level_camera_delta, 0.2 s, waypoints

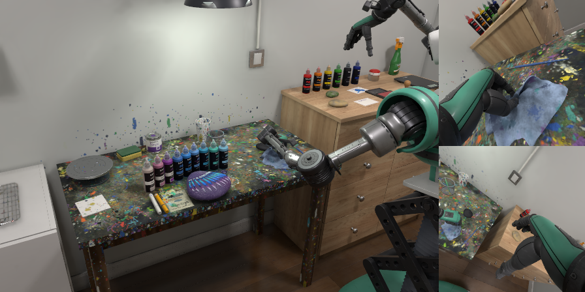R 520 321 1425, 0 100 0, -46 0 89, 96, tips 15 -12 123, 21 106 124, 4 106 125, -13 107 122, -28 104 102. L 274 788 1455, 14 96 23, -47 26 -84, 0, tips 16 -40 123, 16 -56 125, 6 -45 63, -10 -43 56, -22 -41 51. Camera 812, 0 45 89, 100 0 0

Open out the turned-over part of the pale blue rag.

R500499500 L490501491499500500500t503471485i506530484m500501501r500500500l500500500
